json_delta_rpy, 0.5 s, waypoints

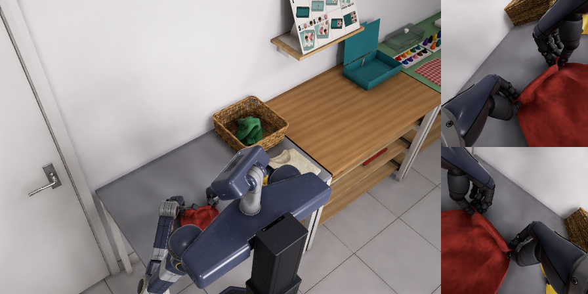R 398 -104 825, 4 11 -99, 100 0 4, 3, tips 16 35 125, 22 53 126, 4 54 127, -13 47 122, -28 49 110. L 441 32 821, -3 -10 -99, -83 56 -4, 3, tips 17 -41 122, 21 -59 125, 4 -59 125, -12 -54 122, -27 -56 109. Base. Camera -525 524 2389, 55 -41 -73, -60 -80 0

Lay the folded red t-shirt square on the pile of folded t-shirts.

{"right": {"position": {"x": -2.4, "y": 0.4, "z": 24.3}, "rotation": {"roll": -0.4, "pitch": 0.3, "yaw": 0.0}, "grip": 0.00, "thumb": {"thumb_x": 0.6, "thumb_y": 21.6, "thumb_z": -7.8}, "index": {"index_x": -2.1, "index_y": -13.2, "index_z": -4.7}, "middle": {"middle_x": 0.1, "middle_y": -8.5, "middle_z": -3.9}, "ring": {"ring_x": 0.0, "ring_y": -0.1, "ring_z": 0.0}, "little": {"little_x": 0.1, "little_y": 0.0, "little_z": 0.0}}, "left": {"position": {"x": -1.7, "y": 1.6, "z": 25.0}, "rotation": {"roll": 0.2, "pitch": 0.1, "yaw": 0.1}, "grip": 0.00, "thumb": {"thumb_x": -0.1, "thumb_y": -8.9, "thumb_z": -3.3}, "index": {"index_x": -1.1, "index_y": 7.3, "index_z": -2.2}, "middle": {"middle_x": 0.4, "middle_y": 4.7, "middle_z": -2.2}, "ring": {"ring_x": 0.0, "ring_y": -0.3, "ring_z": 0.0}, "little": {"little_x": 0.1, "little_y": 0.0, "little_z": 0.0}}, "base": {"forward": -0.1, "left": -0.1, "turn_left": 0.0}}
